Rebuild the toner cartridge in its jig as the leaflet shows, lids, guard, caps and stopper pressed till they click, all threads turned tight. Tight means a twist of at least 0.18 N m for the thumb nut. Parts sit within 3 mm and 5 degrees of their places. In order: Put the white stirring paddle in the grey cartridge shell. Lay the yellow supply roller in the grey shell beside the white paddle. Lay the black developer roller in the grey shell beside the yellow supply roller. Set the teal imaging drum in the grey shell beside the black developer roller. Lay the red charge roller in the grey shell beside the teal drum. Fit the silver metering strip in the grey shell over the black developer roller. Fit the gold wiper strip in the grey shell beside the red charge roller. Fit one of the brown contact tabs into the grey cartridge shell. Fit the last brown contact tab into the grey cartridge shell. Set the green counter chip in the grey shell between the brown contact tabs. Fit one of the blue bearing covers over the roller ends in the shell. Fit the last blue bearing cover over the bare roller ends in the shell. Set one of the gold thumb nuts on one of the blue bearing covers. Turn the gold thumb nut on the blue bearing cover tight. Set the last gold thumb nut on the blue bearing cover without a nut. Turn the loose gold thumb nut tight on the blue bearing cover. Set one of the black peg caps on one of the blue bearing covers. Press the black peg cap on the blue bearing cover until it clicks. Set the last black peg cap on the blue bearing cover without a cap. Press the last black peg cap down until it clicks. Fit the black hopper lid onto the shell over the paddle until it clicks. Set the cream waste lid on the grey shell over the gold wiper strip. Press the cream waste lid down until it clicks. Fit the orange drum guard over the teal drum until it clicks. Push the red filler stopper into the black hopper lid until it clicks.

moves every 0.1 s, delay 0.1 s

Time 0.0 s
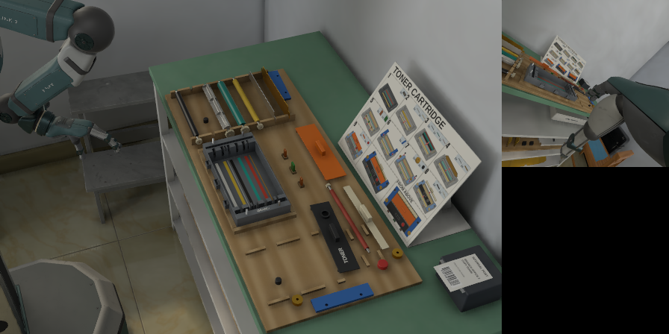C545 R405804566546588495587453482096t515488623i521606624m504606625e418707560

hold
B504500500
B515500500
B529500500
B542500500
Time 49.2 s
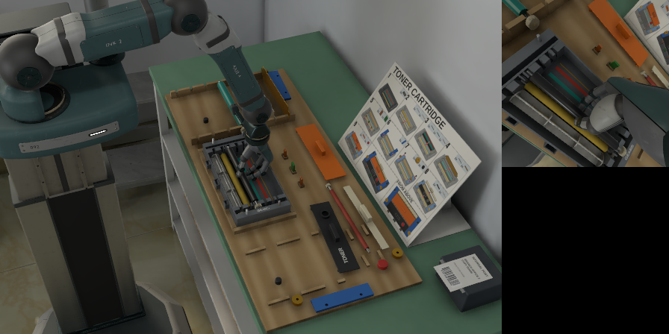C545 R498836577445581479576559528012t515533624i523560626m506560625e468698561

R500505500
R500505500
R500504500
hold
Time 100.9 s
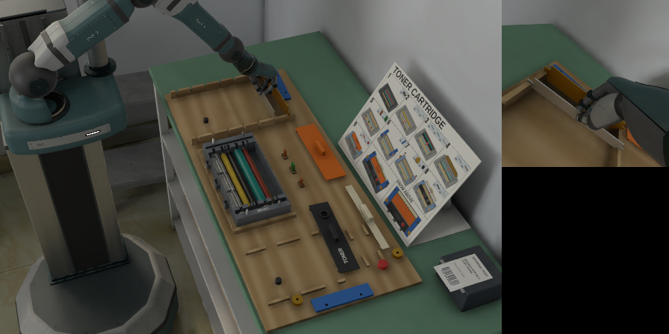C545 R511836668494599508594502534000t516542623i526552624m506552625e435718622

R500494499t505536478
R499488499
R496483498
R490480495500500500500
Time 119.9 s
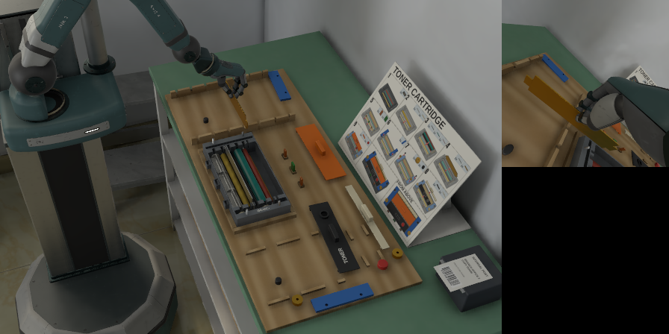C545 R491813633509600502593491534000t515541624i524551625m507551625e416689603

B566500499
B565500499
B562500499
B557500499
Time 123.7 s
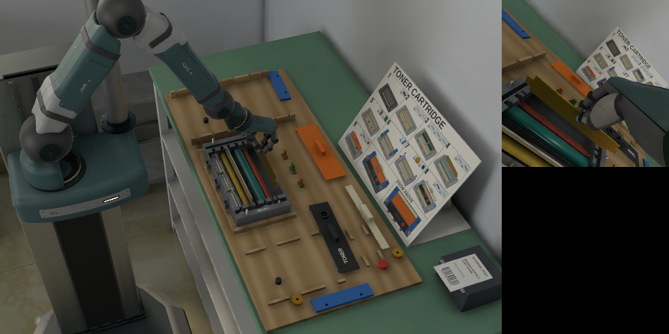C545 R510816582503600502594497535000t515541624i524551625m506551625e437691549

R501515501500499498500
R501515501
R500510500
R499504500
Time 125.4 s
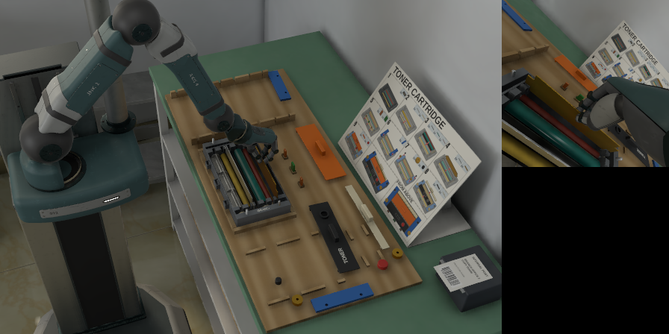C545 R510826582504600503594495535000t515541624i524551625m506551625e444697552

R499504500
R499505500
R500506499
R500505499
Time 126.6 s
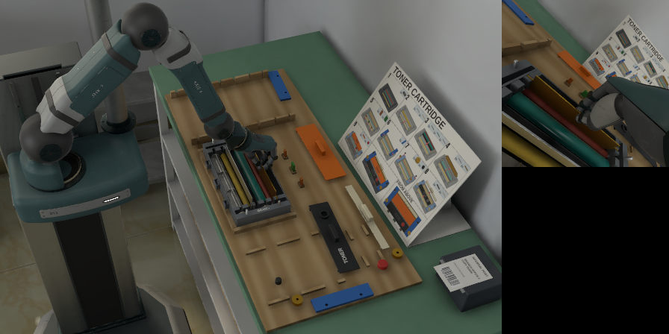C545 R510832582504600503593495535000t515541624i524551625m507551625e448701553

hold
Rt503528486i496486493m498485491
Rt501510496i499495498m499494497
Rt500499500i500501500m500501500
Rt500497500i500503500m500503500
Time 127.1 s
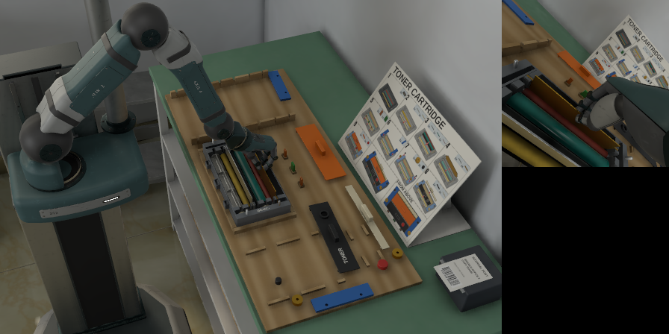C545 R510832582504600503593495535000t515540624i525551625m506551625e448701553

Rt500496500i500505500m500505500
Rt500493500i500508500m500510500
Rt500495500i499507500m500508500
Rt500498500m500504500
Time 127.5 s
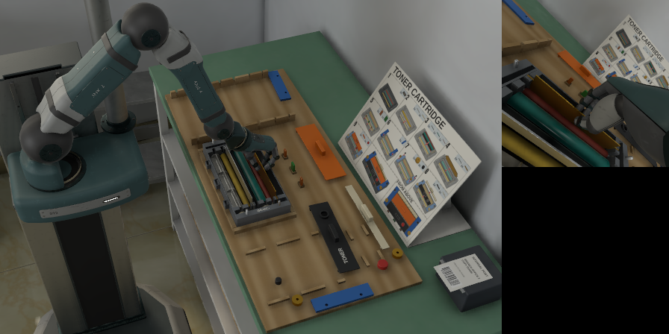C545 R510832582504600503594495535007t515535624i525557625m506557625e448701553

hold
hold
R500495499
R500489499
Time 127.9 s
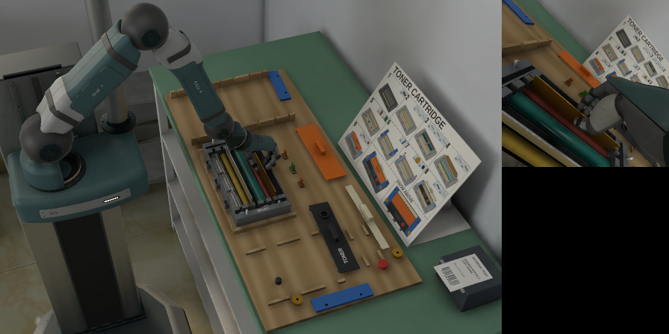C545 R510832582504600503593495535013t515533624i524561625m506561625e448701553

R500483500
R500481500
R500487500
R500495500
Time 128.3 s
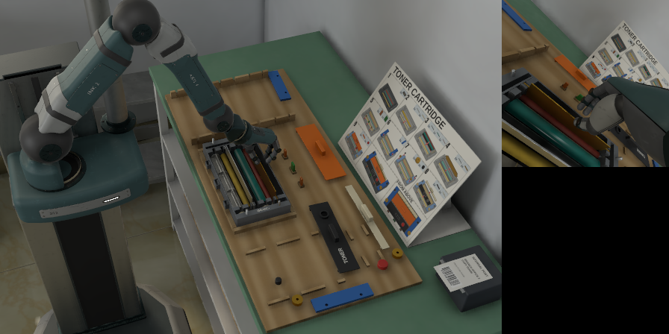C545 R510825582505600503594495535013t515533624i524561625m506561625e444697552

hold
hold
hold
Rt500495501i500506502m500496498
Rt499482503i498521503m499486485
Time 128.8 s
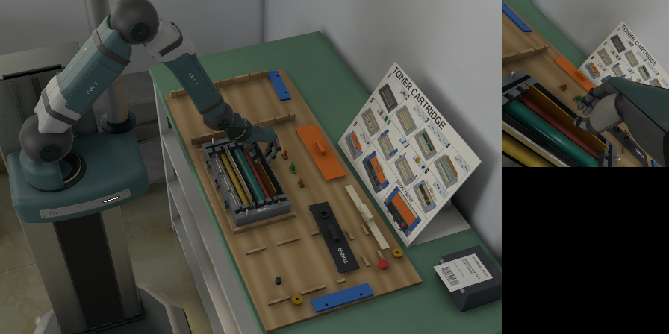C545 R510825582504600503594495535013t515533624i524561625m506561625e443696551

Rt499467502i495534501m499482468
Rt500463498i495535497m499489459
Rt501472496i494524496m501497471
Ri496511497m501499485
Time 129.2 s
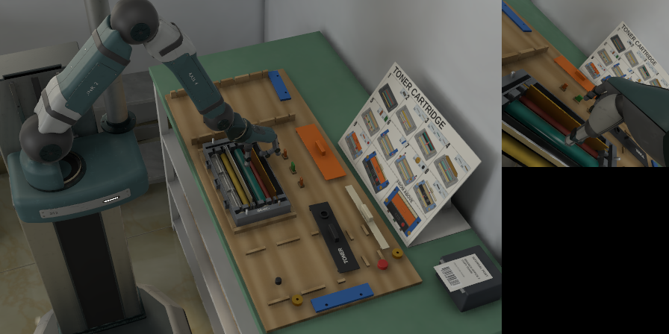C545 R510825582504600503594495535058t515497626i519599626m505543586e443696551

Rm501499494
Rm500500495
Rm500501497
R499495500e500495500
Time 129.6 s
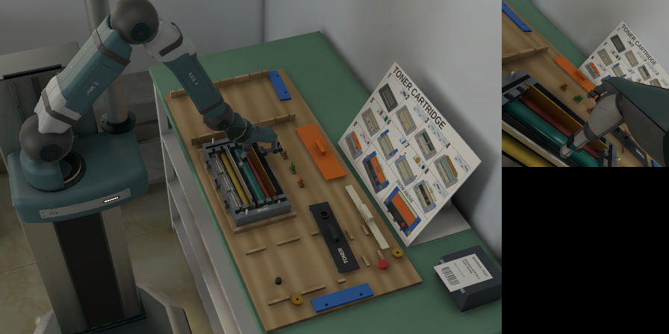C545 R510825582504600503594495535071t515488623i516605624m506543575e443696551

R499488500e500488500
R500481500e500481500
R500475500e498477499
R500474500e497476499
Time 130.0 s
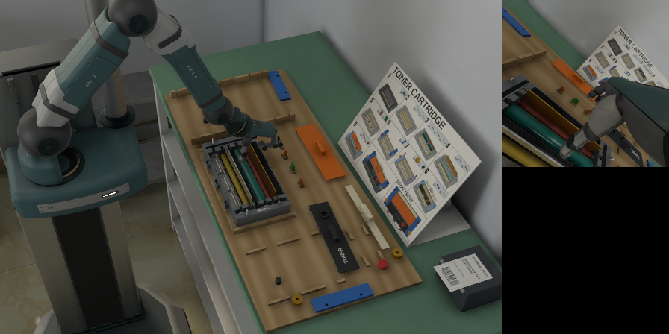C545 R510818582504600503594495535072t515487623i516605624m506543575e443692551

R500477500e498478499
R500480500e500480500
R500480500e500480500
R499480500e500480500
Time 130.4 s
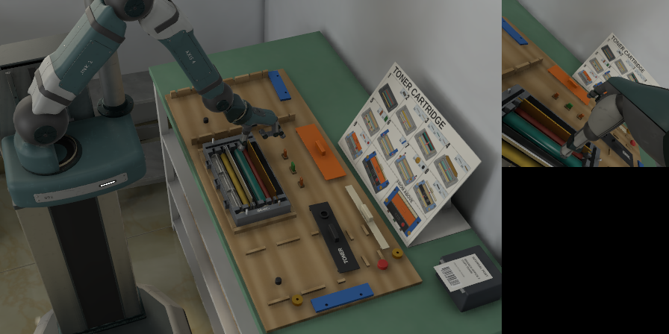C545 R510809582504600503594495535072t515487623i516605624m506543575e442682551

R499482499e502481501
R500488499e505486502
hold
hold
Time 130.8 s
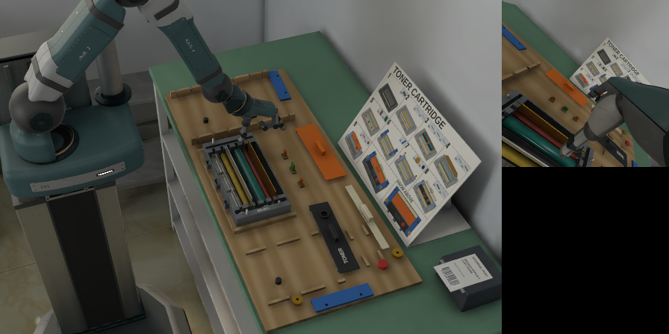C545 R510802582504600503594495535072t515487623i516605624m506543575e443674551

hold
hold
hold
R508507499499500500500t500509502i499491502
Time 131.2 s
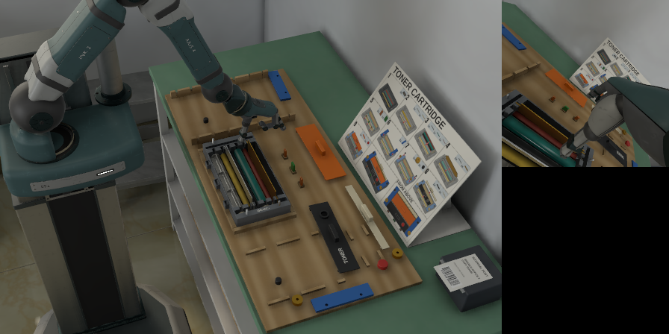C545 R510802582504600503594495535072t515487623i516605624m506543575e443674551

R516516497498500501500t500512502i499489502
R525523495498501501500t500513501i500487501
R530527493498501501500t500511500i500489500
R532530492497500501500t500509499i500491499
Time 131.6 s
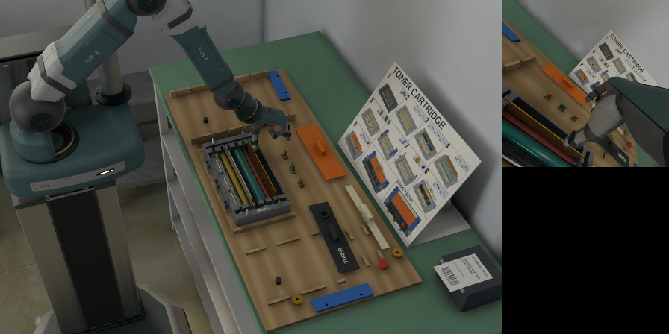C545 R517808581503600501594497535054t515499625i515593626m506543575e449680552

R533530492497500500500t500510500i500490500
R531528492498500500500t500511500i500489500
R527524493498500500500t500511500i500488500
R520518494498500500500t500510500i500488500
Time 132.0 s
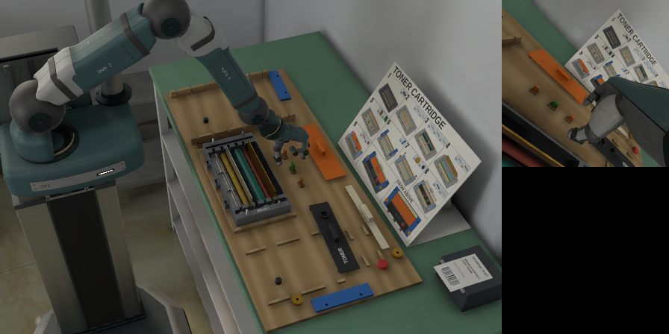C545 R532823578501600496594500534032t515513625i515578626m506543575e460694552

R514513496t500509500i500487500
R507507498t500509500i500494500
R502502499t500510500i500494500
Rt500508498i501488497m500500499
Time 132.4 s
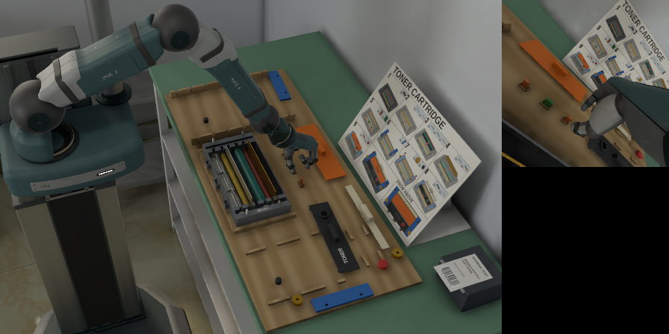C545 R537828576501600495594501534015t515525625i515566626m506543574e464701552

Rt500503500i500497500m500501500
Rt500509498i501491498m500500499
Rt502519494i503483493m500500497
R500506500t500499501i500504501m500500501
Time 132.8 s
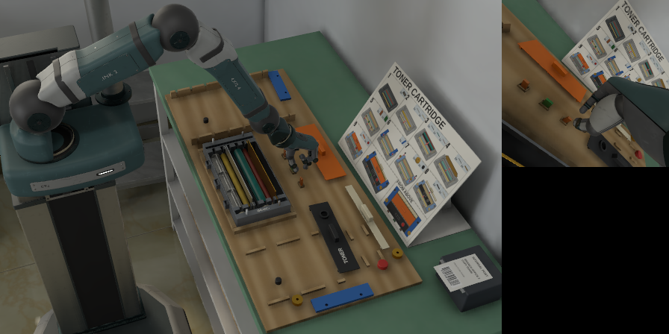C545 R537827576501600495594501534001t515534623i516556624m506544574e464701552

R501518500501500498500t499493502i498511503m500500501
R501524500
R500520500
R500513500t500505500i500495500
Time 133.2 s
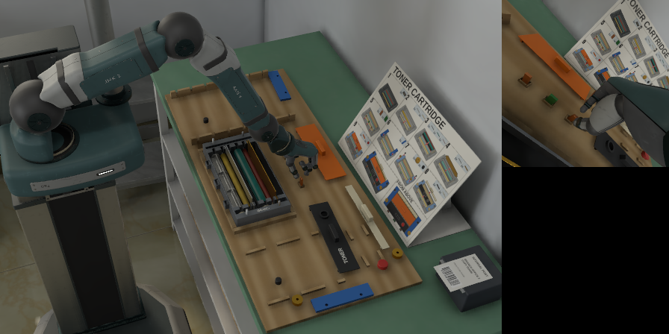C545 R537835576503600496594499534006t515532624i515562625m506544574e466706552

R499509500
R500506500i501494500
Rt500504500i501494500
Rt500504500i501495500
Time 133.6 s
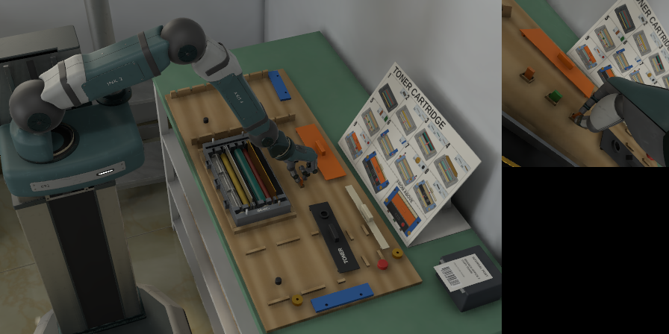C545 R538839576503600496594499534000t515537624i516556626m506544574e467710553

Rt500504500
Rt501503499i501495498
Rt501508497i501490496m500500497
Rt501512495i502486494
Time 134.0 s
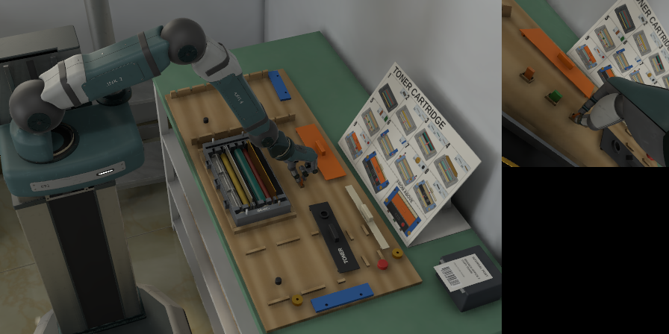C545 R538838576503600496594499534000t515538625i517554626m506544574e467710553

Rm500500497
Rt501513495m500500497
Rm500500497
Rm500500497
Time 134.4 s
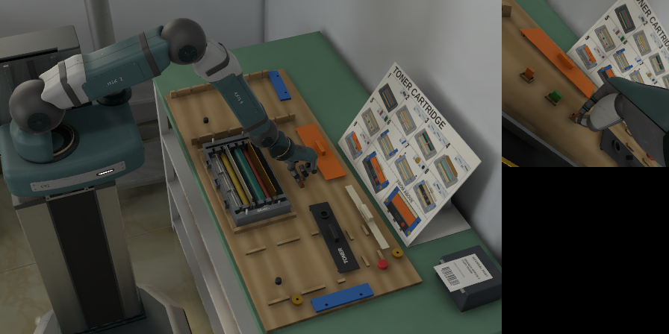C545 R538838576503600496594499534000t515538624i516553625m506544570e467710553

hold
Rm500500497
R499497500
R499491500m500500497
R500483499
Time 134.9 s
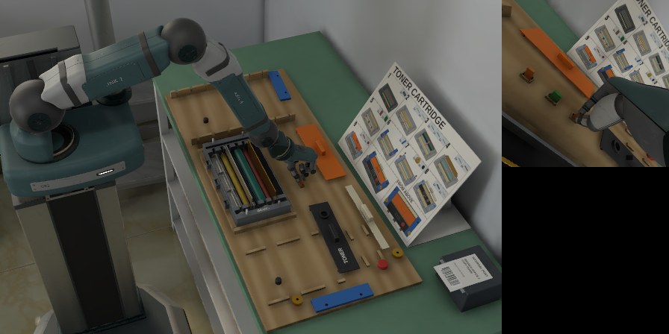C545 R538838576503600496594499534000t515539624i516553625m506544566e467710553

R499474499
R491469496500500499500m500501498
R477468490
R463475483500501499500
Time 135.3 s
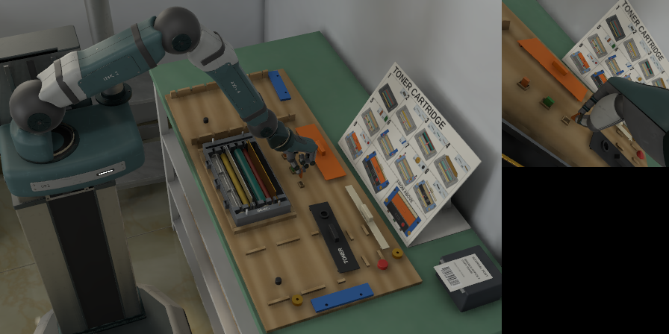C545 R536828576504600496594498534000t515539624i516553625m506544564e464701551

R455486479500501499500
R451496477499501499500
R450500476499501499500
R450501476499501499500
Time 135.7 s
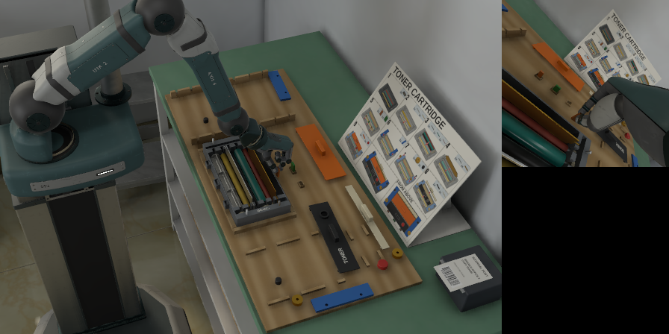C545 R518821567506600496594496533000t514539624i516553625m506545563e457688548

R450501477499501499500
R451502478500502499500
R454503478500502499500t503512496
R464506482499501499500
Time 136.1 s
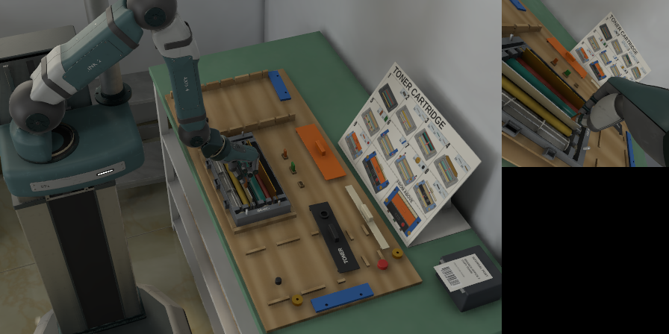C545 R497821558509599495595493531000t514539624i516553625m506545563e454683545

R477511489
R489511494500501500500
R497506498
hold
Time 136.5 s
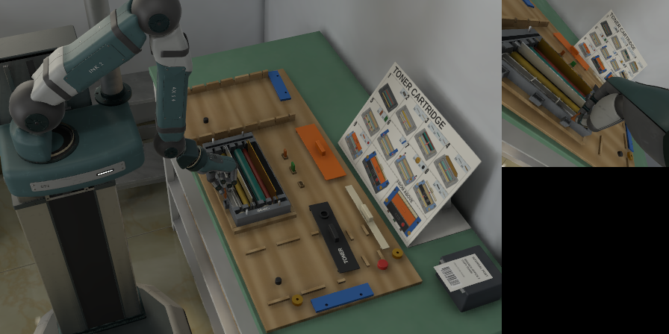C545 R486825552510599494595492530000t515539624i516553625m506545563e457686544

hold
R501503500500500499500
R502506500501501499500
R502505500501501499500
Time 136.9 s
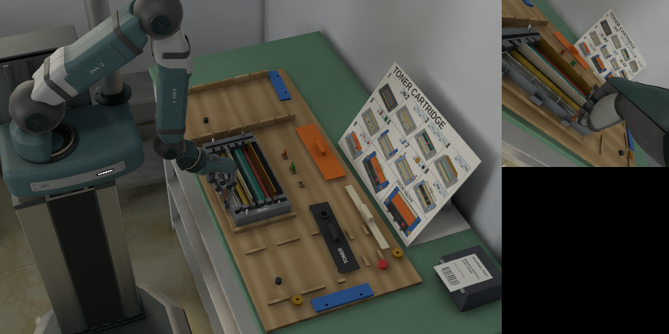C545 R486825552510599494595492530000t515539624i516553625m506545563e458687544

R500502500
hold
hold
hold
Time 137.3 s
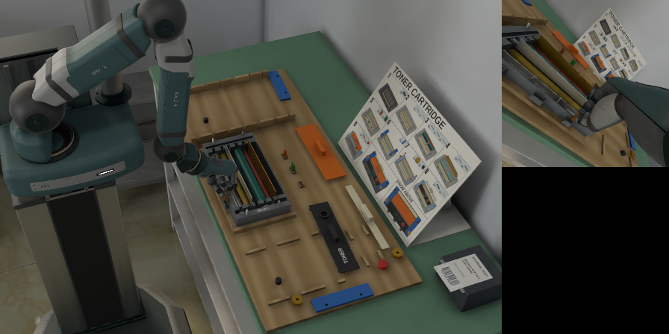C545 R486827552511599495595491529000t515539624i516553625m506545563e459689544

R500502501t504513496i502488496
R500504501
R500505501
R500505500501501500500
R500506500
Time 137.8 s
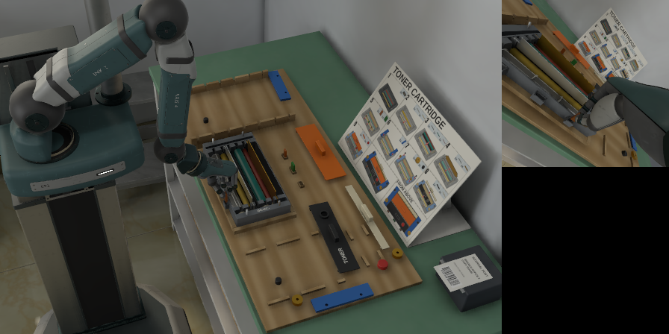C545 R486828553511599495595491529000t515539624i516553626m506545563e460690544

R500506500500500500500
R500505500
R499505500
hold
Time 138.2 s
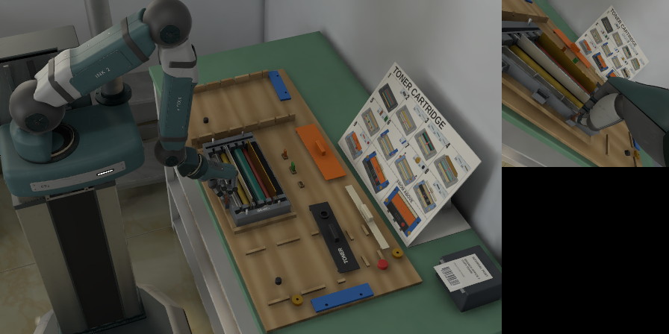C545 R487831553511599496595491528000t515539624i516553626m506545562e461693545

hold
hold
Rt502509497i502490496
Rt501503499i501497499
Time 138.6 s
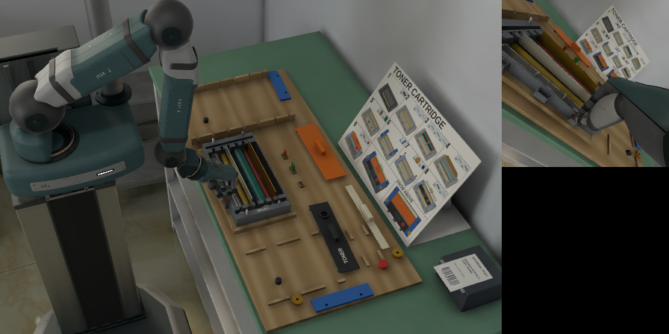C545 R486832553511599496595491528000t515539624i516553626m506545562e462694545

Rt500499500i500501500
Rt500497500i499503500
Rt500495500i499505500
Rt500494500i499507499m500499505
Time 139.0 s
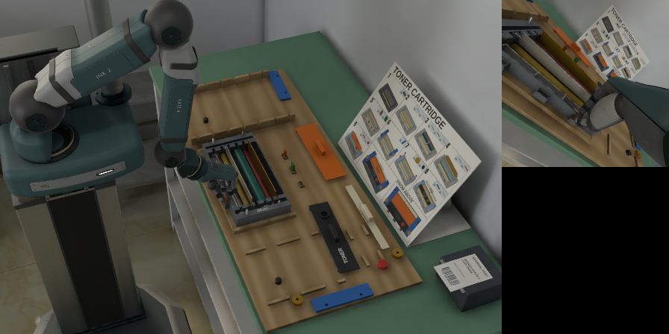C545 R486832553511599496595491528000t515537624i516555626m506545563e462694545

Rt500497500i499505500m500499504
Rm500499508
Rm500500505
Rm500501504
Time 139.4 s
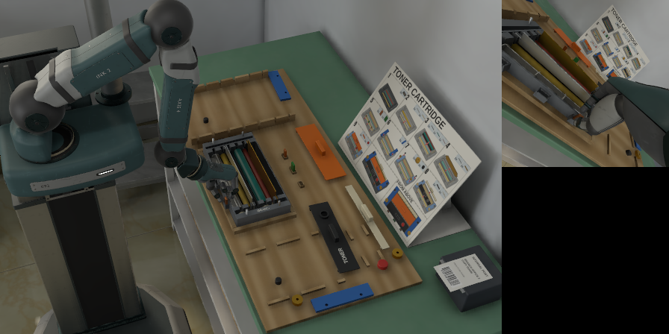C545 R486832553511599496595491528005t515532624i515561626m506543568e462694545

Rm500500502
Rm500500502
Rm500500502
R500499500m500500502
R500494500
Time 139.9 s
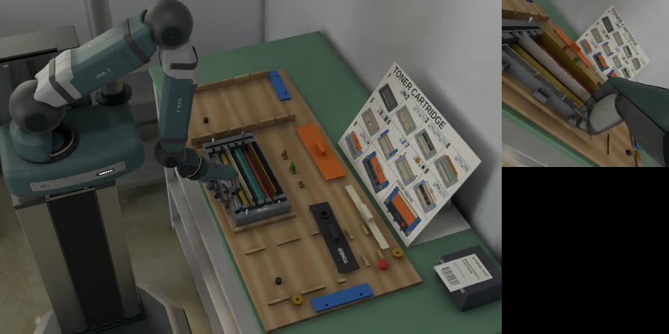C545 R486832553511599496595491528005t515532624i515562626m507544573e462694545

R500489500t500498500i500501499
R503484505
R509481512501499501500t500499500i500501500
R520487525502497502500
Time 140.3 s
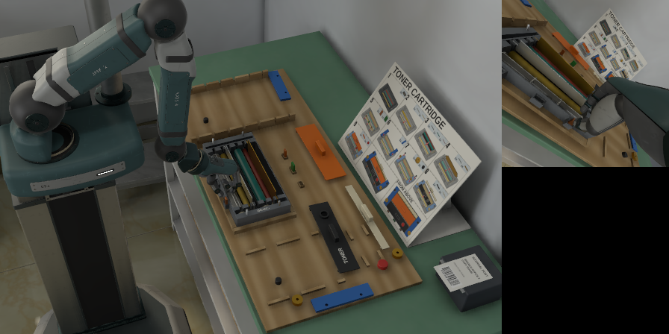C545 R487826554511599496595491529007t515531624i515562625m507544574e459689545

R530495536503496503500
R534501542503496503500
R534503544503497503500
R534503543503498503500
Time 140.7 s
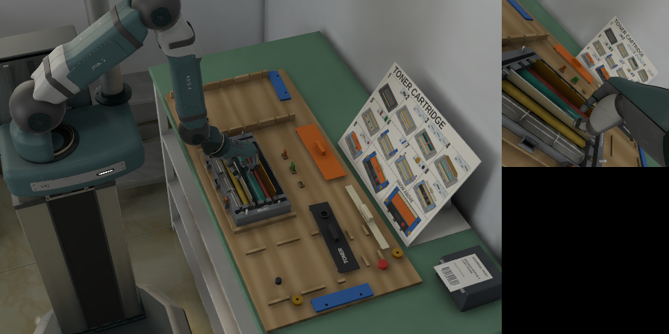C545 R500825569507600500594494533007t515531624i515562626m507544574e456687550

R534503543503498503500
R533503544503499503500
R533503544503499503500
R532503541503500503500
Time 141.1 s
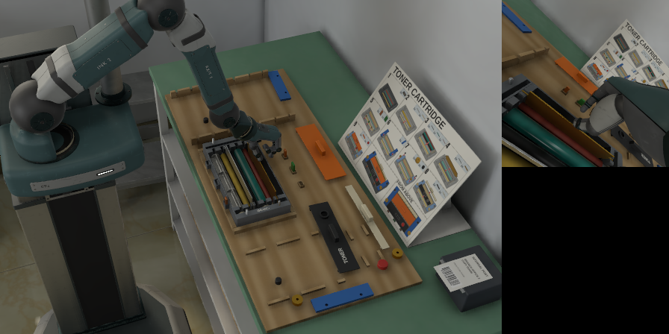C545 R515826588501600504594497535007t515531624i515562626m507544574e457692558

R529503538502500503500
R523502530502500502500
R516501521
R507500510
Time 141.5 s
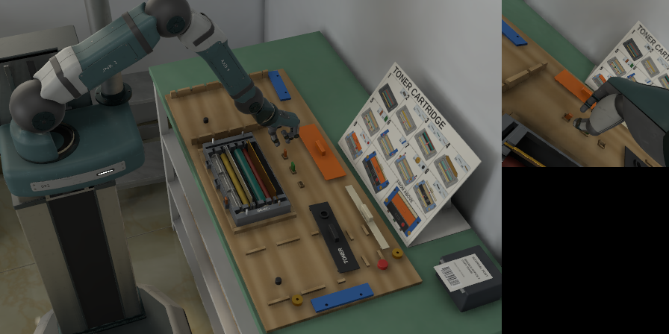C545 R525828602497600506594500535007t515531624i515562626m507544574e459701564

R502499503
hold
hold
R499513500501501500500
R499524500
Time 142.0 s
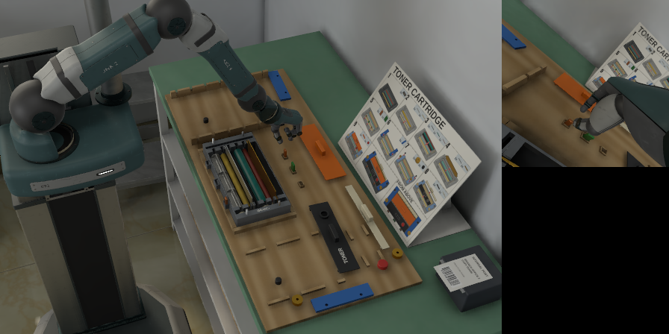C545 R527828604497600507594500535007t515531624i515562626m507544574e459702565

R500524500
R500517500500500499500t500505500i500495500
R499511499
R500507499i501494500
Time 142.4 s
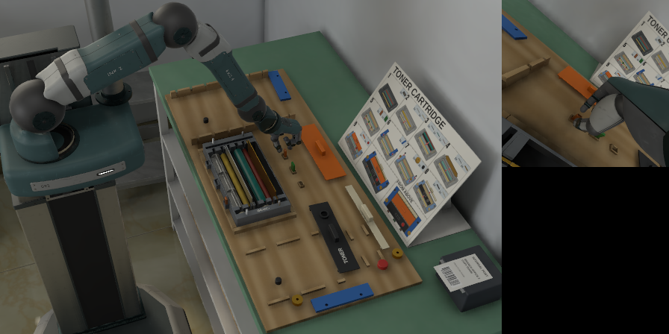C545 R527837604497600508594500534005t515532624i515561626m507544574e462709566

R500504500t500504500i501494500
Rt500504500i501494500
Rt500504500i501495499
Rt500502499
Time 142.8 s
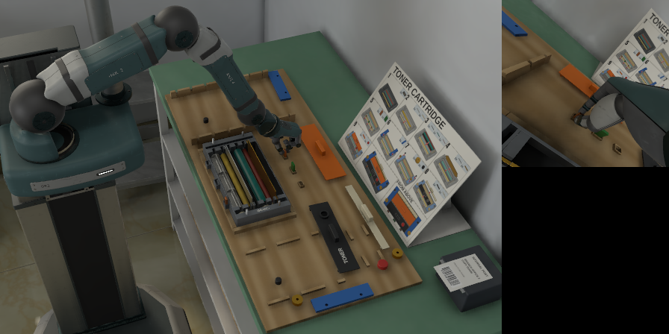C545 R527839604498600508594499534000t515537624i516555626m507544574e462711566

Rt501507498i501492497m500500498
Rt501512495i502488495m500500497
Rt501513495i502487494m500500497
Ri502486495m500500497
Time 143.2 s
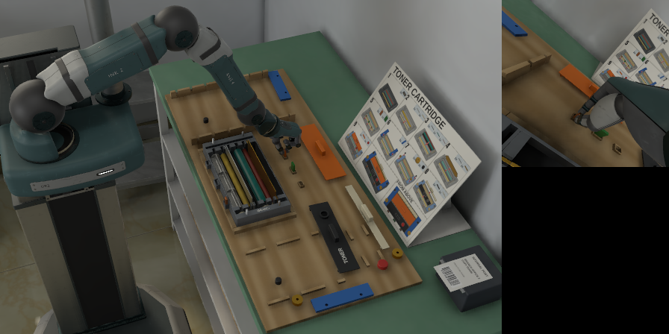C545 R527839604498600508594499534000t515538624i517553626m507544572e462711566

Rm500500497
Rt502512496m500500497
Rm500500497
hold
